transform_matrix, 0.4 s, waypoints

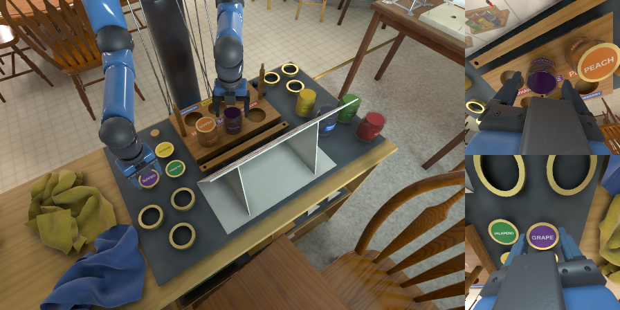R 516 -365 50, 0 0 -100, 17 -99 0, 64. L 482 -35 115, 0 0 -100, -58 -82 0, 84. Base. Camera 974 -312 723, -48 26 -84, 53 85 -4
right matrix: 0.986 0.168 -0.004 0.516 0.168 -0.986 0.001 -0.365 -0.004 -0.002 -1.000 0.050; gripper: 0.064
left matrix: 0.817 -0.577 -0.002 0.482 -0.577 -0.817 0.003 -0.035 -0.003 -0.002 -1.000 0.115; gripper: 0.084
base: 0.000 0.000 0.000

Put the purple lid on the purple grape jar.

right matrix: 0.986 0.168 -0.006 0.518 0.168 -0.986 0.002 -0.292 -0.005 -0.003 -1.000 0.101; gripper: 0.060
left matrix: 0.847 -0.530 0.033 0.497 -0.531 -0.848 0.008 0.001 0.024 -0.024 -0.999 0.152
